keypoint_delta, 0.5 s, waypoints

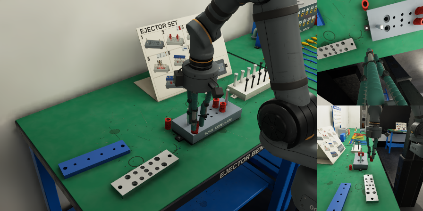R 115 599 791, 0 100 1, 36 -1 93, 21. Base. Camera 722, 0 56 83, 100 0 0

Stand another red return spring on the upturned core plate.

R524453586504499506498499489
